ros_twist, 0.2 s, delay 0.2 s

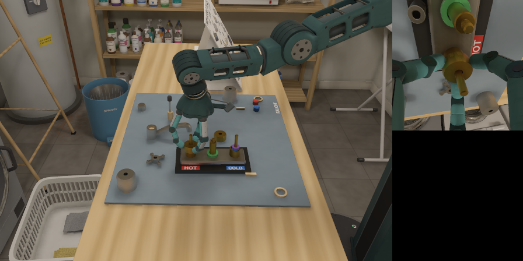R 585 274 71, 6 23 -97, 22 95 23, 34, tips 0 -26 151, 22 13 151, -21 12 151. Base. Camera 389 1001 680, 19 -78 -60, -97 -25 1

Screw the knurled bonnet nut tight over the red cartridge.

twist: {linear: {x: 0.000, y: 0.000, z: 0.000}, angular: {x: 0.00, y: 0.00, z: 0.00}}
gripper: {position: 0.019}
thumb: {thumb_x: 0.000, thumb_y: 0.000, thumb_z: 0.000}
index: {index_x: 0.000, index_y: 0.000, index_z: 0.000}
middle: {middle_x: 0.000, middle_y: 0.000, middle_z: 0.000}
cmd_vel: {linear: {x: 0.000, y: 0.000}, angular: {z: 0.00}}
